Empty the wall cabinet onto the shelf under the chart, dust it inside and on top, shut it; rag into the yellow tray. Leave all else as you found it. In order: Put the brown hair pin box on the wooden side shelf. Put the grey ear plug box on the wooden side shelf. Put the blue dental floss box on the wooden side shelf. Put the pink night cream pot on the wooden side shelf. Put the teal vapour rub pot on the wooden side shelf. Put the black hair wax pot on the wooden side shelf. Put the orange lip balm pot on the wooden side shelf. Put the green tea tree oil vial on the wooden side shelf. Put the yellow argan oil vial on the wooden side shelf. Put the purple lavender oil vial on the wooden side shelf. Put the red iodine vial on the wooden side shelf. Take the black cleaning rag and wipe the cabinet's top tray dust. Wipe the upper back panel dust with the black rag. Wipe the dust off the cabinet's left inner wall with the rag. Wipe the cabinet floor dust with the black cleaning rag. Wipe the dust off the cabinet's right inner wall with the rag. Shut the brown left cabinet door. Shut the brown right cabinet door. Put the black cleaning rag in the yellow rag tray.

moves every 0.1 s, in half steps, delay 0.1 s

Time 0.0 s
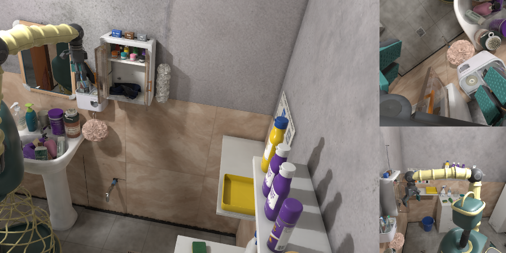C533 R367675621500600501452499588112e330604507

hold
B496500495
B487500482
B476501466
B466502451
R495496492 B459502442
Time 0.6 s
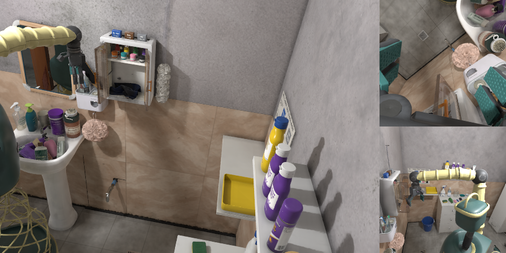C533 R366676609500600500459500591112e323604501

B454503436
B453503435
B456502441
B464502451
B473501463
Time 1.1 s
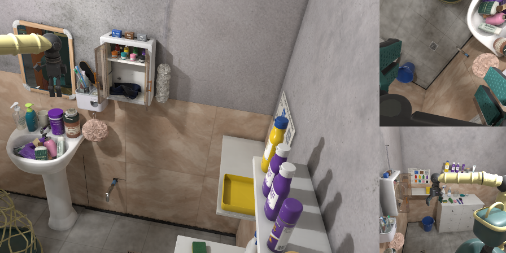C533 R355675572500600501481499598112e289604477

B484501480
R503502505 B497500491
R504502507 B509500489
B519500479
B529499466
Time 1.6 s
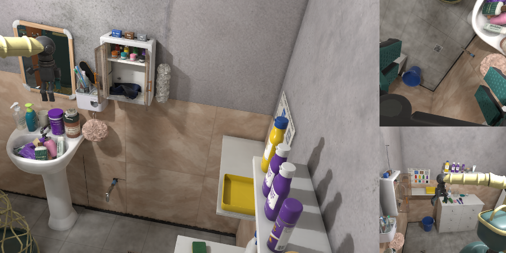C533 R355675564500600500488500599112e278604471

R504500495 B539499455
R504500495 B547498448
B553497440
B559497434
B564496430
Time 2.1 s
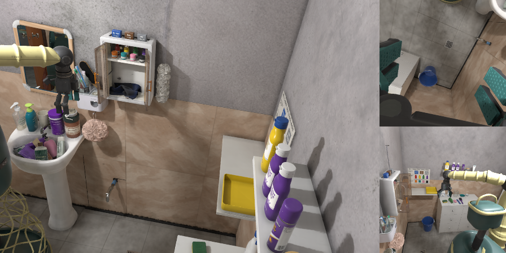C533 R383675538500600500508500600112e289604463

R501500497 B567496426
B568495426
B567495426
B565496430
B562496434
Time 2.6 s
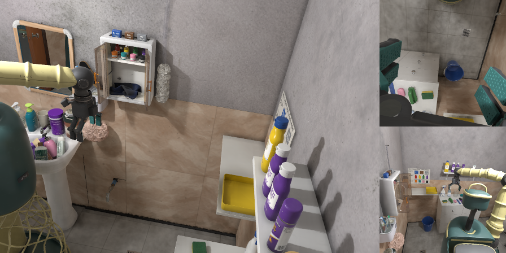C533 R414675492500600501535499594112e303604447

B556497439
B549497447
B542498454
R497498502 B532499466
B523499475
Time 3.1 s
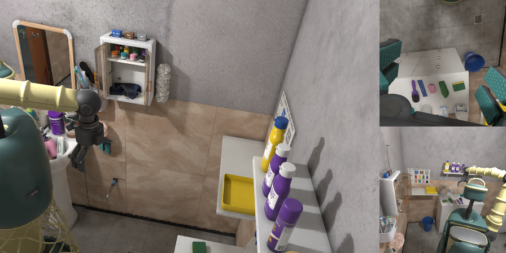C533 R429675454500600501554499584112e311604432

R497498507 B513499485
R499498506
hold
hold
hold
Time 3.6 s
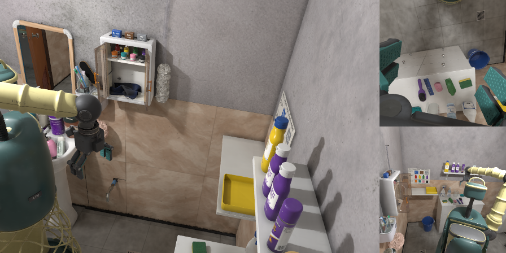C533 R430675448500600500557499582112e313604428

hold
hold
hold
hold
hold
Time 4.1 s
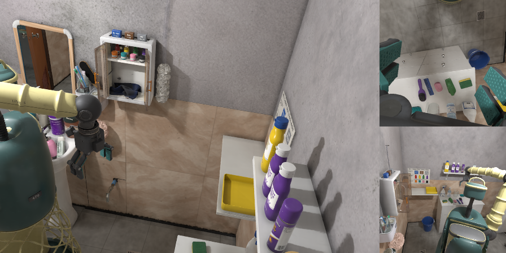C533 R430675447500600500557499582112e312604428

hold
R499500503
R503498508503500498500
R506498513507500496500
R508496519509500496500e499500498
R510494527513500494500e498500501
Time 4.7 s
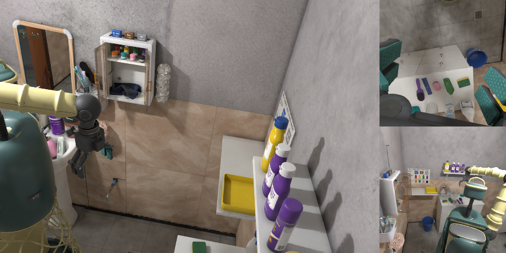C533 R431675449502600503557497582112e312604428

R513490534516500492500e496500498
R515488538519500490500e496500493
R519484543525500486500e495500492
R522478548527500487500e493502490
R523470554531502485500e493502490
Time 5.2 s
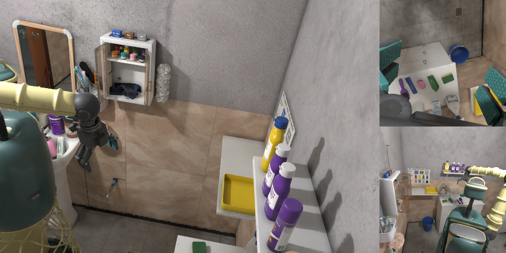C533 R435672458510598519556478580112e311604427

R526464557532504484500e491502487
R528456558535504480500e490502485
R530448557539506479500e490504485
R533438555539510479500e489504483
R535430553541512478500e491502482
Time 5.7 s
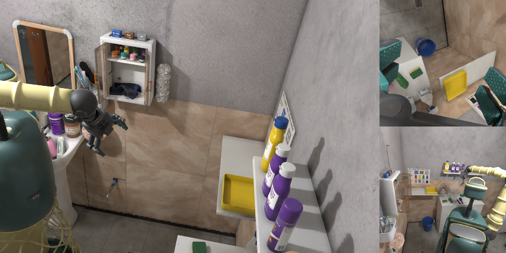C533 R443661473527584547552447567112e310605425

R535422549543512479500e488502482
R536414541545516478500e488504482
R537408531545518478500e487506480
R535406520545520480500e488504479
R535402510546524482500e487504477
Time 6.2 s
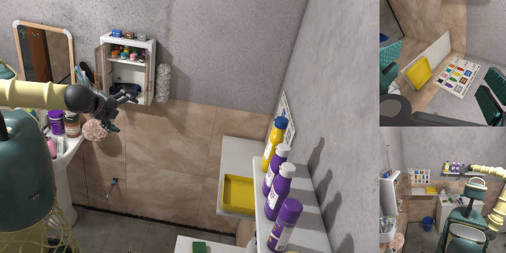C533 R452640485548554569545417533112e307605422

R535402499547526484500e487506477
R533402485546528486500e486506478
R530408473546530489500e486506478
R529414464545532492500e486506475
R526426456543534496500e489506476
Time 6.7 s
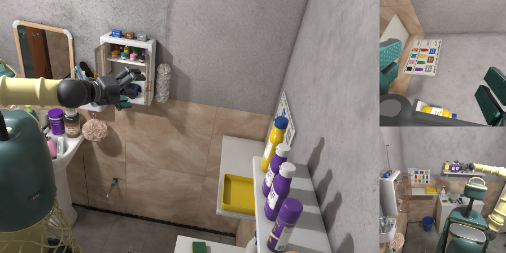C533 R462613483571517569536408485112e304606418

R524434449543534500500e489508476
R519446442541532504500e489508476
R517456439539532508500e489508476
R513468439538530511500e489508476
R509480441538528514500e490508478
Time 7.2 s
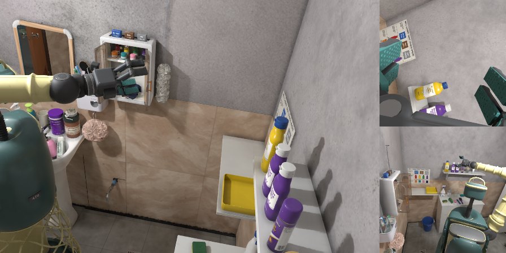C533 R468597469588496547527423443112e300607414

R506490443535526517500
R503500446532524520500e490504488
R498506453529522522500e484500498
R491514465527518523500e486500500
R489520472527516523500e488500496
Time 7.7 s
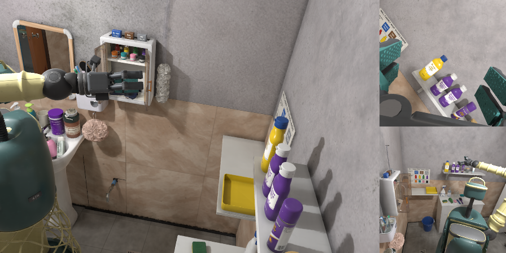C533 R469596454597500524521450416112e298609408

R490524473525514524500e490502492
R488526479524512525500e492504491
R485526488521508525500e493504490
R482524495518506524500e493504490
R482524498516504521500e495504492
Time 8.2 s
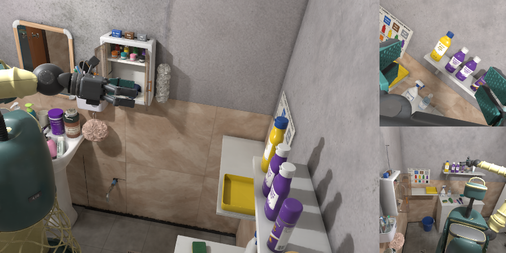C533 R465602448597518515519477405112e295610406

R483522499515502519500e495504492
R485520503514502517500e497502492
R486516504513500516500e498502494
R486514504509500513500
R488512503507500510500
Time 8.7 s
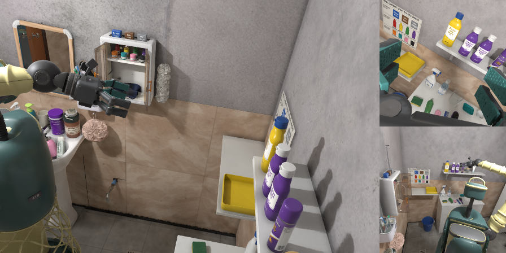C533 R460608448593532517519494402112e293611404

R491510504505500508500
R495506503504500507500e502500499
Re501500502
hold
hold
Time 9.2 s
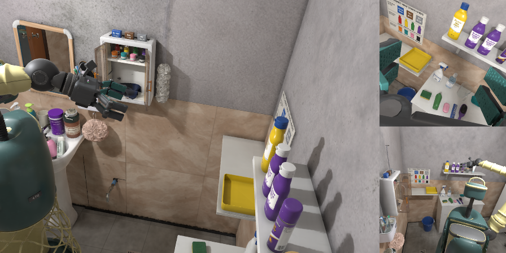C533 R458610448591537518520500402112e293611404

hold
hold
Re508508480
Re517518460
Re521522452
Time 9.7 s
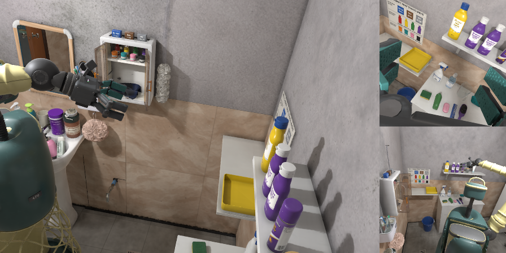C533 R458610449591537518520500402112e294612402

Re524526453
R499500503e527526454
R501500504500498500500e529528452
R501500502e531530453
Re534532454
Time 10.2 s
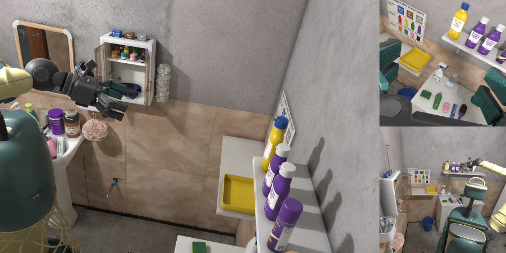C533 R458610449591537518520500402112e300619389

R500498500e534534454
Re538536456
Re541536456
Re542538458
Re544540461
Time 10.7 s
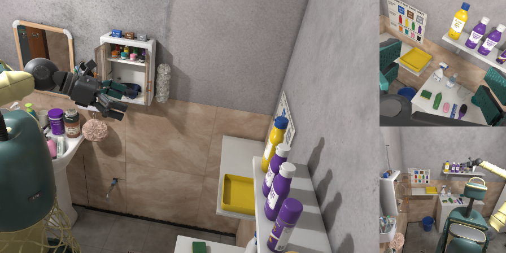C533 R458610449591538518520500402112e310628377

Re545542463
Re549542465
R501500502e551544469
Re551544472
Re553546475
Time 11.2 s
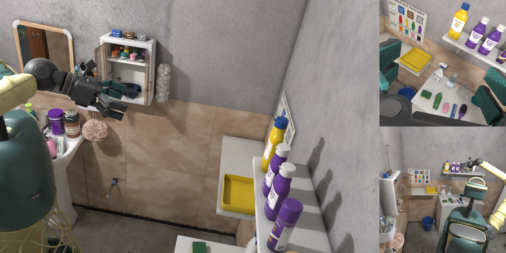C533 R458610448591538518520500402112e323639367

Re555546478
R501500502e557546482
Re552542485
R501500502
hold
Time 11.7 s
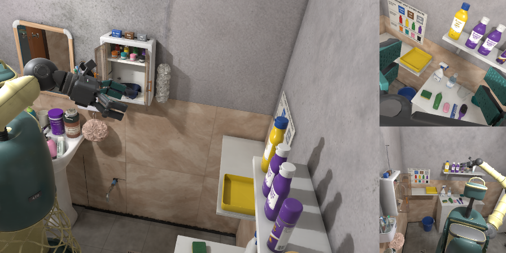C533 R458610448591538519520500402112e337651362

hold
hold
hold
B500500501
B500500505
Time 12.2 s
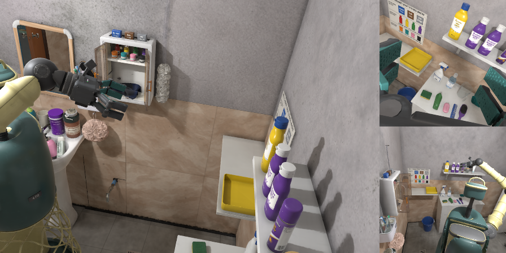C533 R458610448591538519520500402112e338652362

B500500512
B500500521
B501500529
R503500505 B501500537
B500500545
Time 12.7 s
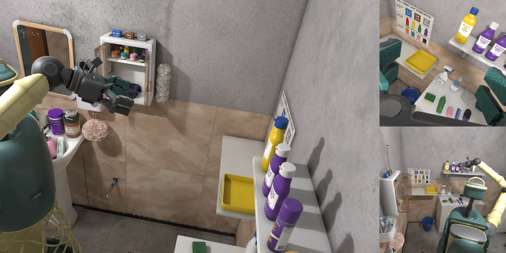C533 R462610457589538524526500403112e347652363

R501500504 B500500552
B500500557
B500500562
R501500502 B501500568
B501500573
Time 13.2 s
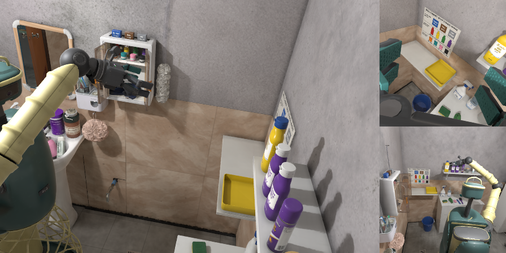C533 R469610489583538542545500411112e376652374

B501500577
B501500579
B501500580
R497500502 B501500582
B501500582
